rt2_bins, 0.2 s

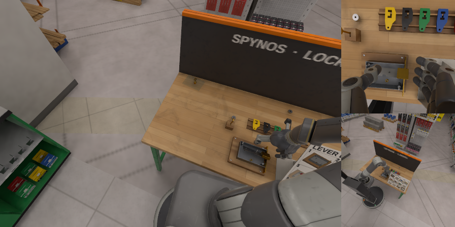R 440 -213 954, 19 4 -98, -9 -99 -6, 87, tips 0 -56 176, 30 54 178, 0 54 178, -30 54 178. Base. Head 17 58. Camera 5 176 1735, 51 16 -84, 29 -96 0

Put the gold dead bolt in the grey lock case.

0 126 128 124 132 169 126 107 128 128 128 128 128 128 128 128 128 128 128 128 128 128 128 128 128
